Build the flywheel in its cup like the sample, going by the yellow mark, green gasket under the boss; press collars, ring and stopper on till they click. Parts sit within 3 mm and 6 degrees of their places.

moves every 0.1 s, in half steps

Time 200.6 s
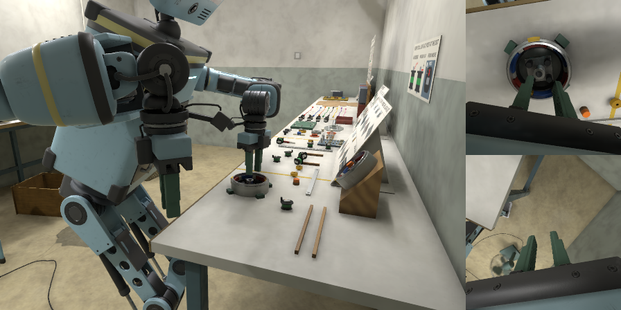C516 R475557363501600499541499409024e400514346 L518581482500600500565500576033e532526559

L588484526
L593498529
L592510527
L571516522
L542522513
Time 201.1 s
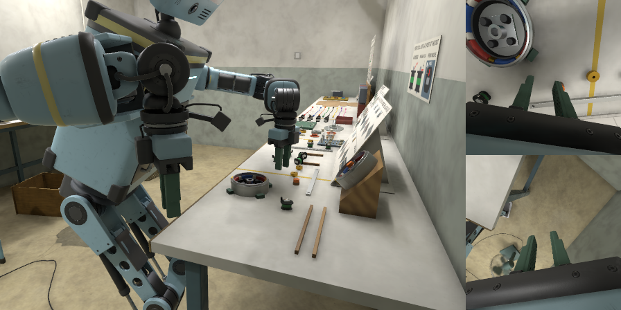C516 R475557363501600499541499409024e400514346 L541580489499600500565501576033e531523566

L519518507
L507510502
hold
hold
hold
L508502503
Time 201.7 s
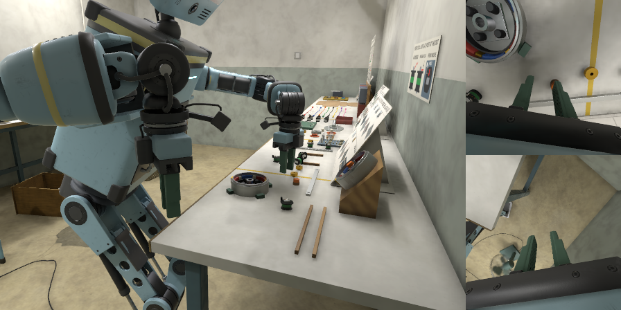C516 R475557363501600499541499409024e400514346 L543583490499600500565501576033e531525567

L521506505500498500500
L538514512501496499500
L547522514501496499500
L532532509
L511536503
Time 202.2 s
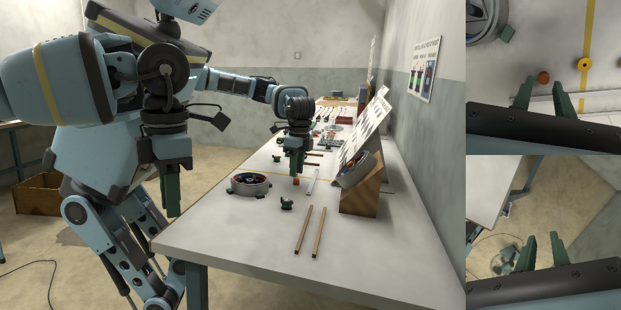C516 R475557363501600499541499409024e400514346 L552587493500600500563500577033e530526567

L501530501
L500520500
hold
L500502500
hold
hold
